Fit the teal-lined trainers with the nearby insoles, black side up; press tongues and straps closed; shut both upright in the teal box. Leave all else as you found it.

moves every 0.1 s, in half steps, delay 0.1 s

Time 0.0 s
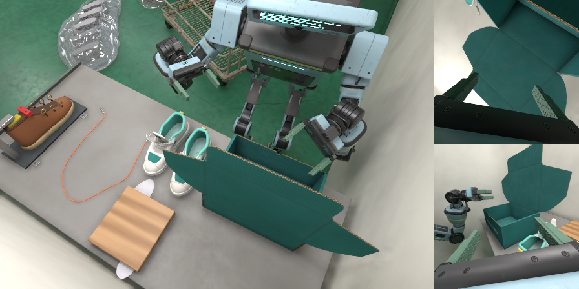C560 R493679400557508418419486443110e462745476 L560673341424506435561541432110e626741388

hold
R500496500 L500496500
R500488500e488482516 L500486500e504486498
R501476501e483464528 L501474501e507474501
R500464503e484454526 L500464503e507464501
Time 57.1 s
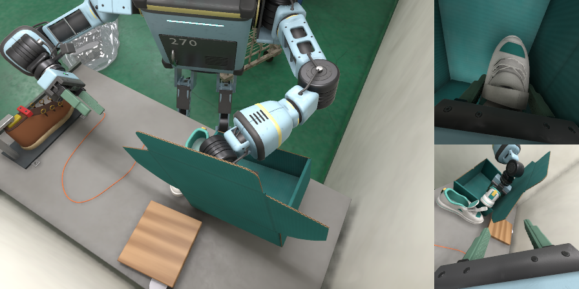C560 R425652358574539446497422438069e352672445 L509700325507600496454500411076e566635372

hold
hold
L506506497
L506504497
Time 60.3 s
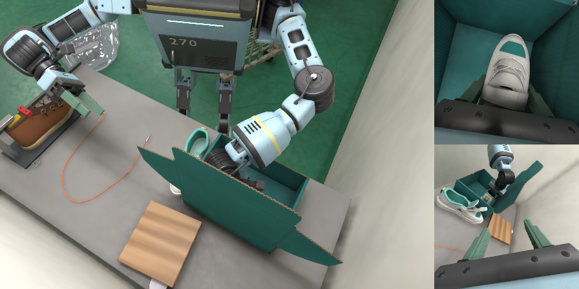C560 R424652358574539446497421438069e352671445 L525715318533593482450500413075e565640372

L529510483
L533504481
L534500480
L534500480
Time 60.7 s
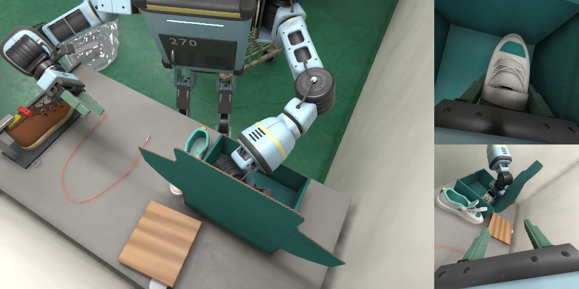C560 R424652358574539446497421438069e352671445 L530718314533593482450500413075e567641372

L529500483
L504502498
L481502512
L478502512
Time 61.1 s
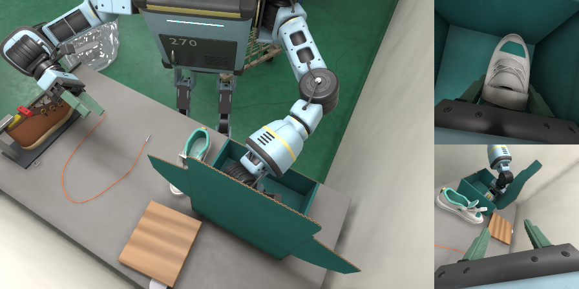C560 R425652358574539446497421438069e352671445 L535718312533593482450500413075e568642373

hold
hold
hold
hold
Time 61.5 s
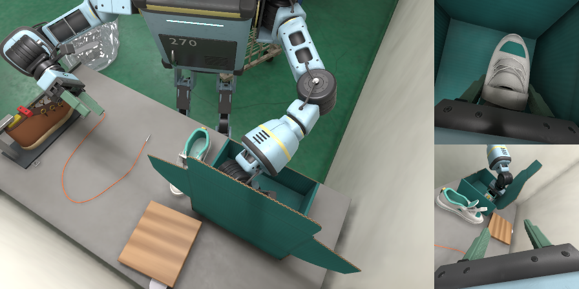C560 R425652358574539446497421438069e352671445 L533718313533593482450500413075e568642373

L493504502
L487510505500498500500
L486514506
L486516506
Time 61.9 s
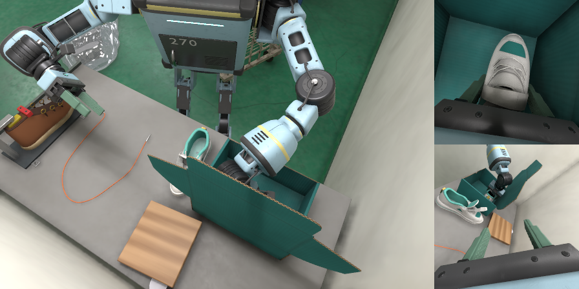C560 R425652358574539446497421438069e352671445 L531719313534592481451500413076e566643372

L490514505500498503500
hold
hold
L500508500500500503510
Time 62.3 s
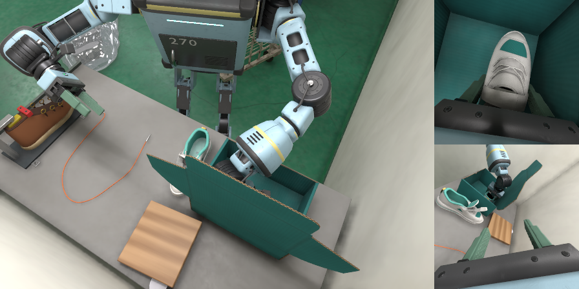C560 R424652359574539446497421438069e352671445 L530721314534592482452500412075e565643372

hold
hold
hold
L500500500
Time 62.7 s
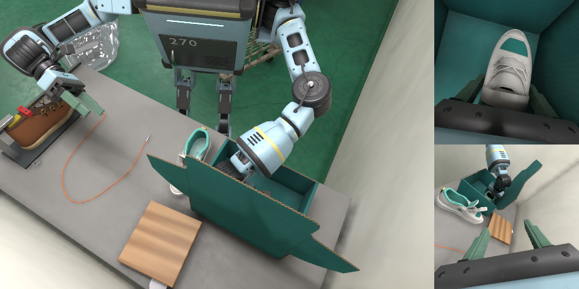C560 R424652358574539446497421438069e352671445 L530722314533592482452500413085e565644372

hold
hold
R511506470514506499500 L501454501e508466500
R524510438530512497500 L503410506e519442503
R530510425532514497500 L506390505e523436507
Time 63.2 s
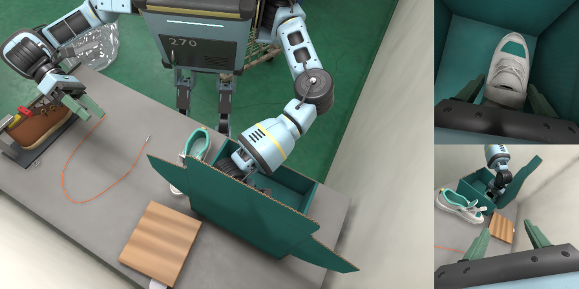C560 R426653354573543447494426433069e353671442 L530715314533592481452500413085e566641372

R532512426534514498500 L503396508e519444509
R529522432532514497500 L494406513500500503500e516450509
R524526438528512499500 L478414521497502506500
R521538444525512499500 L456438533495504512500
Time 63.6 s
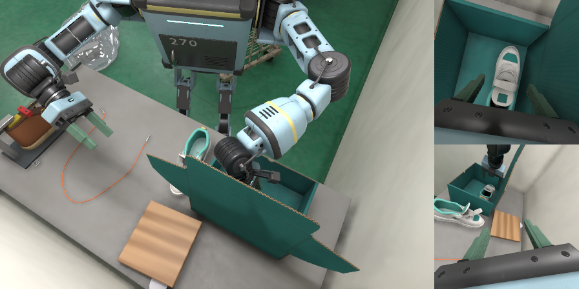C560 R433658337568556452485447416069e364669419 L528691318531593480451498413085e572626375

R522540447524512497500 L434456546492506517500
R520552451523510499500 L421474555490508520500
R519554455520510499500 L412478558490508523500e502484504
R516560458518508498500 L409482558488508525500e493484502
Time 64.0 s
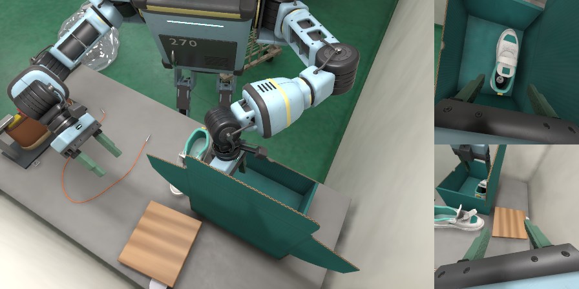C560 R438668326565563457477462410069e372670411 L512684329515595472448484416085e573622376

R515562460518508498500 L409482558488508525500
R517564461518508498500 L409484555490508523500
R517566464517508499500 L410490551490508523500
R514570464517508499500 L409498544490508523500e469502493
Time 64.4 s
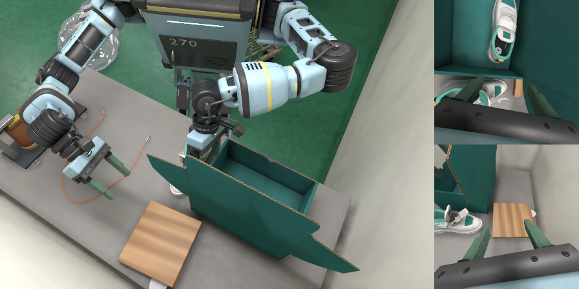C560 R442682318564567463472476407069e380672406 L492680341497593463447467422085e569621375

R514572464517508499500 L408504538490508523500e461504492
R514572464514508499500 L408514530490506520500e456514489
R515574465514508499500 L410526518491506519500e448524488
R515570465515508498500 L410536504491506519500
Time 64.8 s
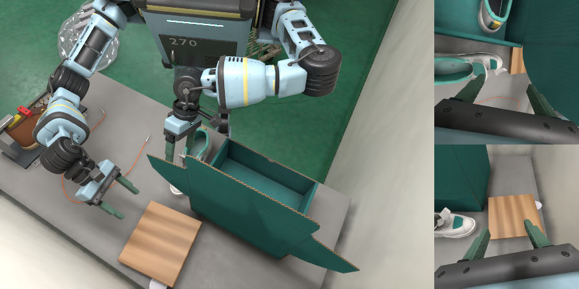C560 R445698310563571468466487407069e389674401 L472683347480588457450453427085e559624373

R515570465517506499500 L411548494492506517500
R515574465517506499500 L409556490492506517500
R514566467514508499500 L416554488491506516500e443544497
R508542480 L450536492e463526499
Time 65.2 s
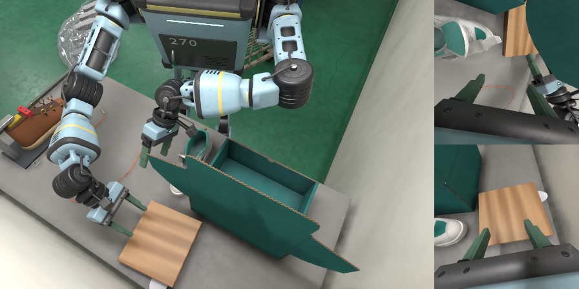C560 R448714303562574474462499408069e403672394 L452694346468582453453443433085e546634371

R501514493501502501500 L484510497497502503500
hold
R500498500 L501498499
hold
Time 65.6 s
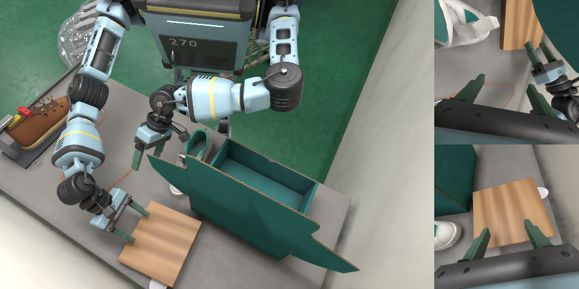C560 R448715302562574474461500408069e404672393 L450695346466581452453441434085e544635371

hold
R497500500
L501500499
hold
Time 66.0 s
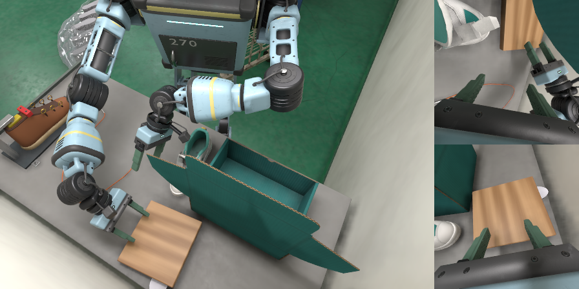C560 R448716302561574474461500408069e404672393 L450696345466581452453441434085e544636371

hold
hold
R497528503
R496552504500498500500
R499552504
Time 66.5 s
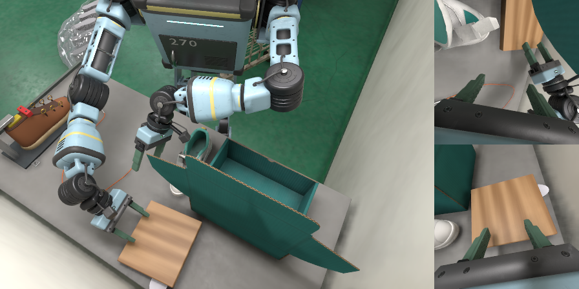C560 R447721303562574474462500408069e405674393 L450696345466581452453441434085e544636371

R499534501500500500500
R478520512503504503500 L500500500
R457512526505506507500
R444512532505506510500
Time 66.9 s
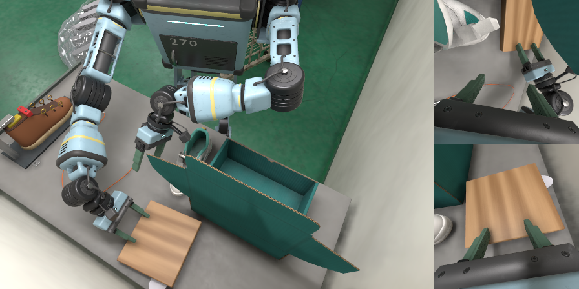C560 R445725304561575474461500408069e405675394 L451696345466581452453441434085e544636371

R441512535506506511500
R442512534506506511500
R442512534506506511500
R444512535506506511500
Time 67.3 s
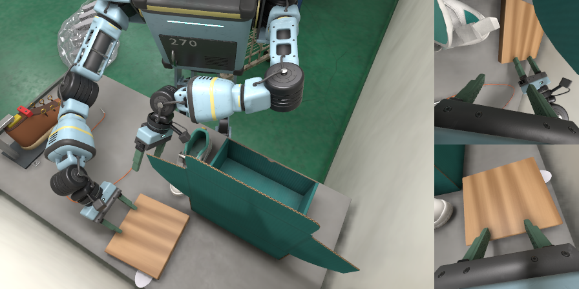C560 R432725312554580473456500410069e390679403 L451696345466581452453441434085e544636371

R444510535506506511500
R441510535506506511500
R446510532506504511500e469504528
R467510521
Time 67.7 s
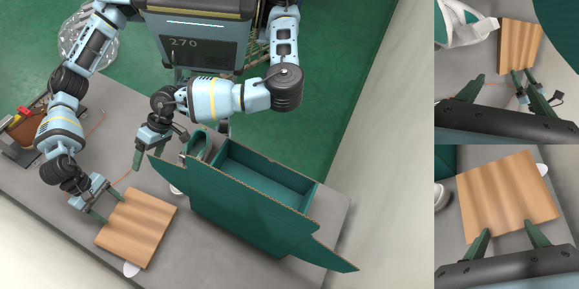C560 R421725319548584474452500412069e381680409 L451696345466581452453441434085e544636371

R486510509
hold
hold
R494494503500500503523
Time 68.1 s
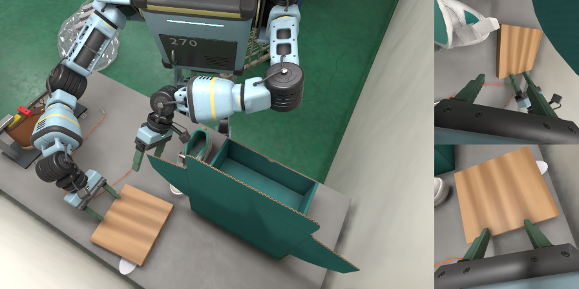C560 R420725319548584474452500412069e380680410 L451696345466581452453441434085e544636371

R500480500500498503500
R526478480500490500500
R548492468499482499500
R537514474499486499500
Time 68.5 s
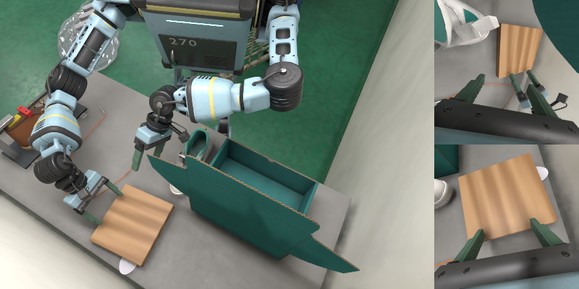C560 R425722316549584478458500409092e385677405 L450696345466581452453441434085e544635371

R512528490
R499526499
R494520503
R486520506501502501500
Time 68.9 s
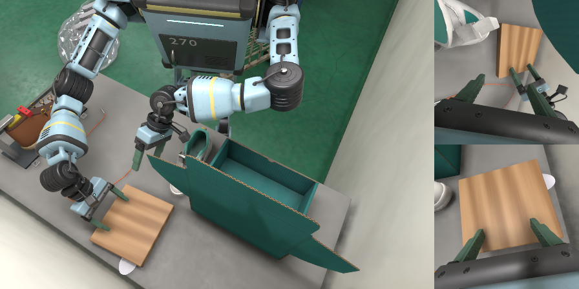C560 R427725315551583478460500408092e388677403 L451695346466581452453441434085e544635371

R476520511501504501500
R462520515502508504500
R453520514502510504500
R452520508502508504500
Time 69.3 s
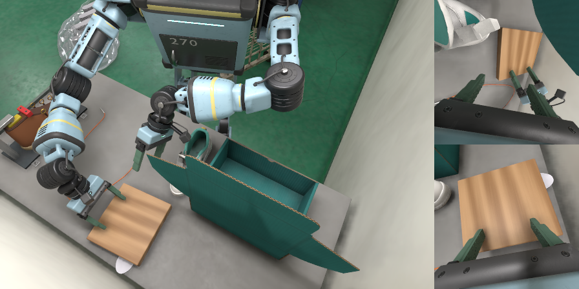C560 R423725316550583476456500410092e385678405 L451696345466581452453441434085e544636371

R457520499502506504500
R461520492
R462520485502504504500
R464520480502504504500
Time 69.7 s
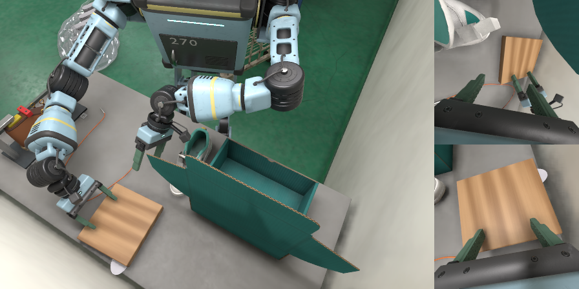C560 R415725315550583474453500412092e383677406 L451696346466581452453441434085e544636371

R466520480502504504500
R475520488
hold
hold
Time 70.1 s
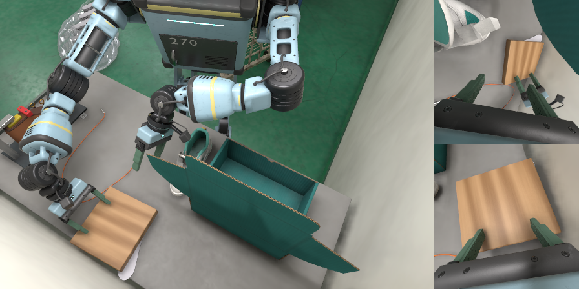C560 R412725312549583473453500412092e385675403 L451696346466581452453441434085e544636371

hold
R492498500 L499504504497502497460
R497478497 L498508514493506493460e497512500
R531468490 L498508520491508492460e497518500
R570476485500498500500 L500506521490510493460e497516500
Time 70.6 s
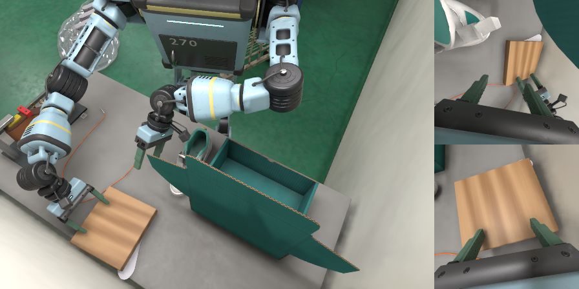C560 R411722311548584473452500412092e385673403 L450697347467580450450441437058e544638371

R594490480500494500500 L501508520490510493473e496514499
R598496475499494499500 L501510520491508492500e494516500
R588504477499496499500 L499510518491508492500e494516500
R571506481499496499500 L499508518493508493500e493516502
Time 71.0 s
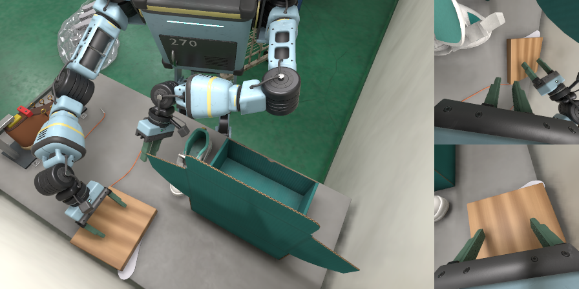C560 R429720308549583475455500411092e393673398 L451698351468579447443439444024e543640371

R542526492 L501516517493508493500e497520500
R515532495 L502514515491508495500e496520502
R500532500 L502518513491506492500e496522502
R499518501500502500500 L502516513491506492500e496522502
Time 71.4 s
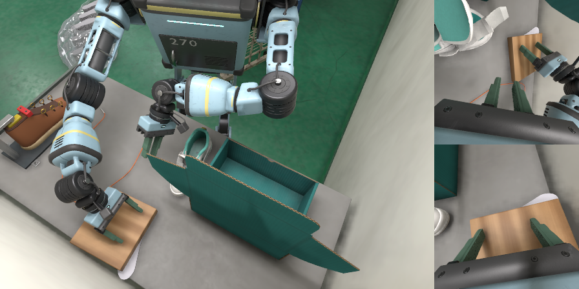C560 R439724305550583475456500410092e401673395 L451701355468576444436439453024e542645372

R502520507501506501500 L503520511493508493500e499524501
R508520515501512501500 L502520510493508493500e499524501
R512520522501516501500 L503520508493506493500e499524501
R515520528503520503500 L503522508493506493500e500524503
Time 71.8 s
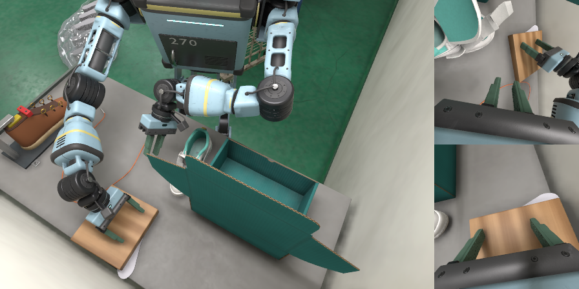C560 R440724306549582472451500413092e397677398 L451705358469574441431440460024e541650372

R515520528503522503500 L502522507491508495500
R517520529503520503500 L503520506493508496500
R517520529503520500500 L505522507494506495500
R517520529503520500500 L505522507493506493500
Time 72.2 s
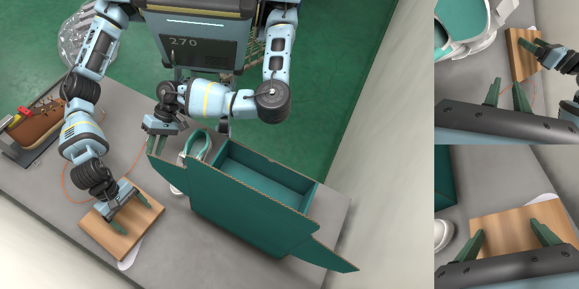C560 R444724311544582464438499422092e392682404 L452709360469572438426441467024e541653373

R514520529504522501500 L503522508493508493500
R514520529506522503500 L502520507494506495500e497518503
R515520528504520501500 L502514504496504496500e500516503
R515520528504518501500
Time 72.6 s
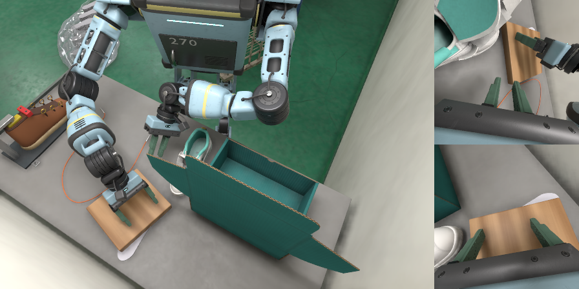C560 R447724316538582457426499433092e389685407 L453714362469571436422443474024e540657373

R509520519504512501500 L500500497
hold
hold
hold
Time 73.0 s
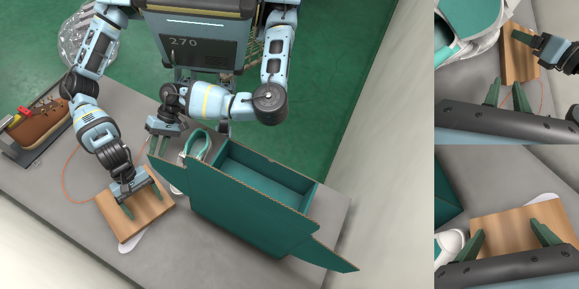C560 R449724319535582454421499438092e389686408 L453714362469570436422443475024e540656373

R497498500 L497514494500498500476
R494480492 L495528490499498499500
R485478460 L492532490497498497500
R474486430501500501500 L492530490496498499500
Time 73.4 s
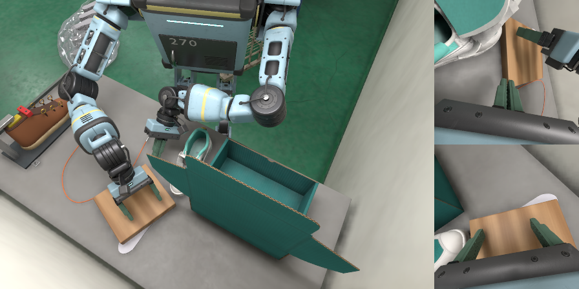C560 R448721315535583456421500438092e390683406 L452718360471570434422443474000e539660374

R471496419501498501500 L494532492
R471498419501498501500 L494532492499498499500e495540512
R475498429 L493528493497498497500
R479498440 L496524496497498497500
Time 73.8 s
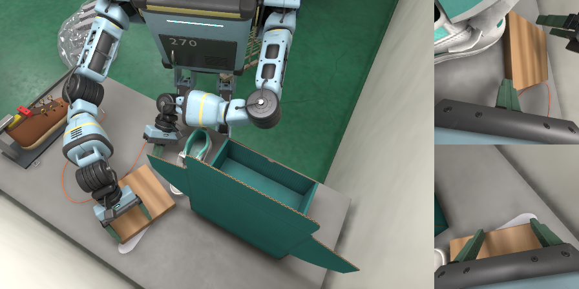C560 R442721298535584458422501437092e401675396 L450725358473569433421444474000e537666376

R480496447 L497518494499498499500
R489500468 L497512497
R497502489 L499506499
hold
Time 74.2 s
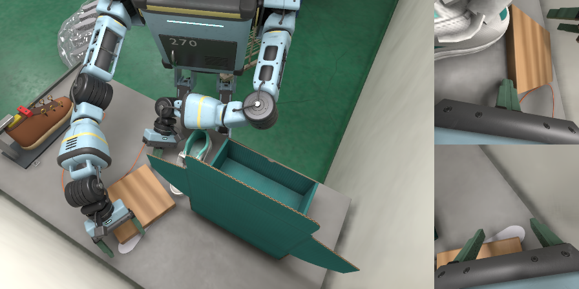C560 R439720291535584458422500437092e409669391 L450728358474569432421444474000e536668377

hold
hold
hold
L501500501
hold
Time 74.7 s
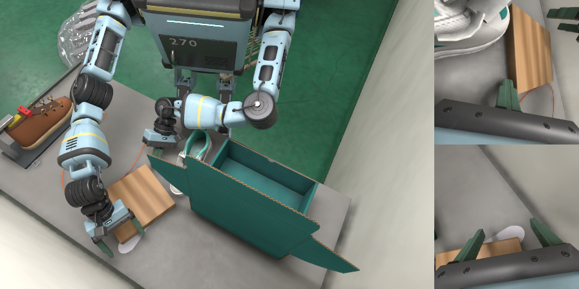C560 R439720291534584457422500437092e409669391 L450728358474569432421444474000e536668377

hold
hold
R503514494499500499460
R505528488499500499460
R505538491499500499460
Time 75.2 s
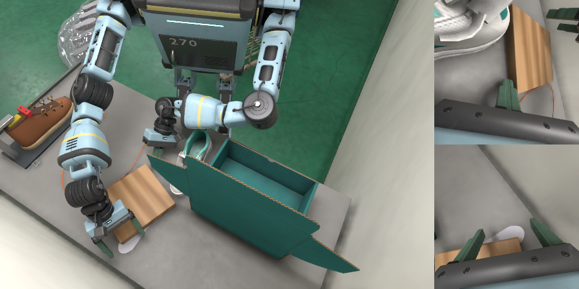C560 R439722290535583457422500437080e412668390 L450728358474569432421444474000e536668377

R503540497499500499460
R499542501500500500464
R497536500
R500522500
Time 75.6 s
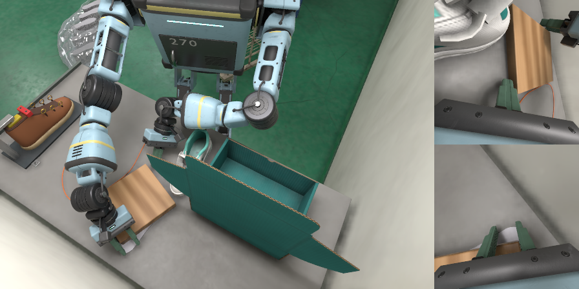C560 R440730290535583457422500437023e420666388 L450728358474569432421444474000e536668377

hold
hold
hold
L488504489
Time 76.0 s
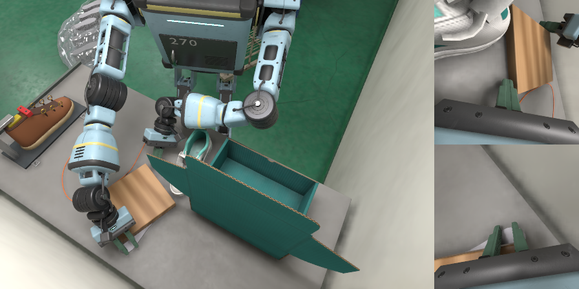C560 R440731290536582456422500437022e421665388 L450728358474569432421444474000e536668377

L478508480
L472506474
R499514504503500500497 L469502472
R499514504503500500490 L467500468e472494504
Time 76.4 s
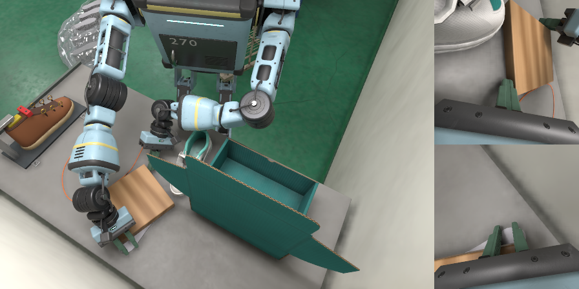C560 R440731289535582456422499437022e421665388 L445729355474569432421444474000e531669378

L467500468e471492506
R500514506503500500509e500506503 L467500468e472496507
L470500467e472498510
Re494508503 L469500469e472498510
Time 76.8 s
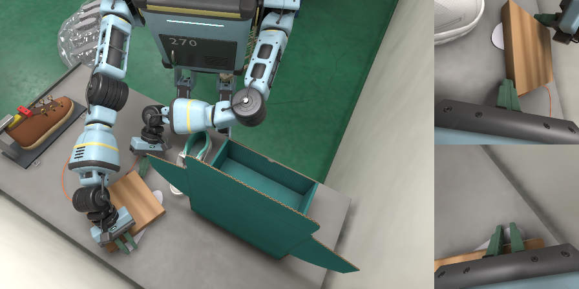C560 R440731289536582455423499437022e422665388 L438729348474569432421444474000e525668380

L472500469e472498510
Re496508502 L482500478
hold
R497514506504502501497
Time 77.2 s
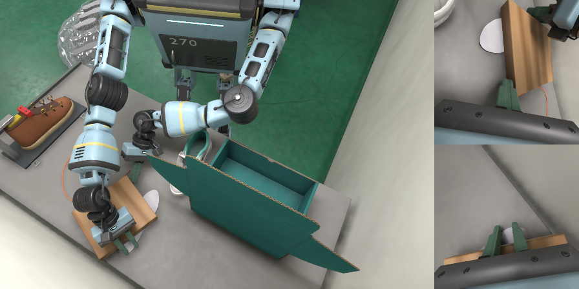C560 R440731289536582455423499437022e422665388 L433729345474569432421444474000e521668381

R497514506504502501490
hold
R497514506503500500509
hold
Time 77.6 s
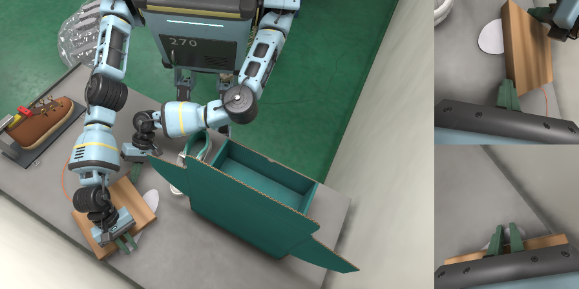C560 R440731289535582455422499437013e421665388 L433729344474569432421444474000e521668381

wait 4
L499500499
hold
hold
R496490504 L508496497504504493500
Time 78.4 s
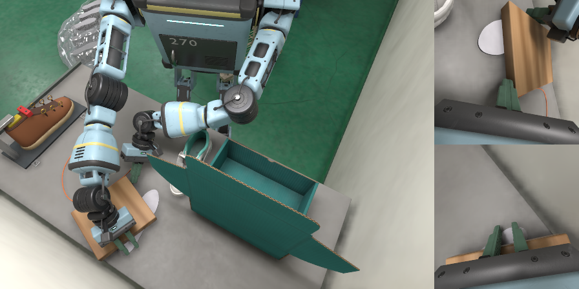C560 R440731289536582456423500437022e422665388 L434729344474569432421444474000e521668381

R496468504 L518492495505508486500
R493446507501500501500 L522488493506510481500
R487438518e441512517 L527486494509510478500
R468448533504500504500e433516523 L531484493510512477500
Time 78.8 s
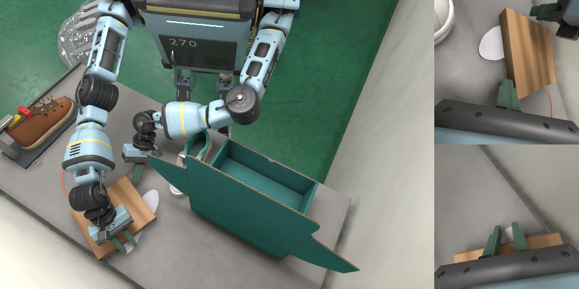C560 R439723290535583457422500437022e408669391 L437726343478574436414454477000e523663379

R444476549509498505500 L529486489510512474500
R429500560510498507500 L528492485510512474500
R425508564510498507500 L526492480512512475500
R427506566510498507500 L527492476512512475500
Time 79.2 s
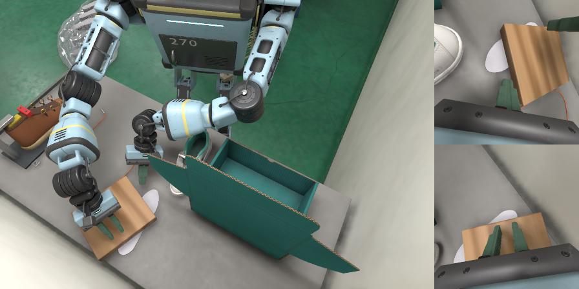C560 R426718301531587461422500437022e391673399 L444724340487582444405473482000e525658377

R427506566512498508500 L524492473509512476500
R425506564510498509500 L521494473509512476500e485480502
R425506564509498508500 L521496473510512477500e482482502
R436506555509498505500 L520496478508510480500
